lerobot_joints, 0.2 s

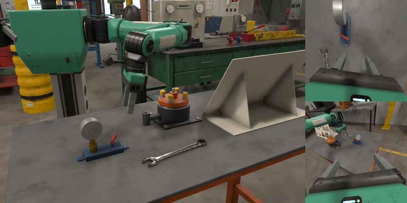R joints 68 48 -39 141 -103 73 34, 445 -82 336, 47 70 -53, 82 -58 -4, 110. L joints 86 62 -85 96 -83 82 -46, 605 359 123, 5 -22 -98, -98 -19 0, 60. Torso joints 655. Base. Camera 1394 374 426, -94 8 -35, 9 100 -2
{"right_j1.pos": 67.7, "right_j2.pos": 47.9, "right_j3.pos": -39.2, "right_j4.pos": 141.2, "right_j5.pos": -103.3, "right_j6.pos": 72.7, "right_j7.pos": 33.7, "right_grip.pos": 100, "left_j1.pos": 85.8, "left_j2.pos": 62.2, "left_j3.pos": -85.3, "left_j4.pos": 96.3, "left_j5.pos": -83.0, "left_j6.pos": 81.9, "left_j7.pos": -45.7, "left_grip.pos": 55, "t1.pos": 655.1, "forward.pos": 0.0, "left.pos": 0.0, "turn_left.pos": 0.0}

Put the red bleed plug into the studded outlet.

{"right_j1.pos": 67.7, "right_j2.pos": 48.0, "right_j3.pos": -39.1, "right_j4.pos": 141.3, "right_j5.pos": -103.2, "right_j6.pos": 72.6, "right_j7.pos": 33.8, "right_grip.pos": 100, "left_j1.pos": 87.2, "left_j2.pos": 51.3, "left_j3.pos": -87.3, "left_j4.pos": 88.3, "left_j5.pos": -88.3, "left_j6.pos": 87.1, "left_j7.pos": -55.2, "left_grip.pos": 55, "t1.pos": 655.1, "forward.pos": 0.1, "left.pos": 0.0, "turn_left.pos": 0.0}
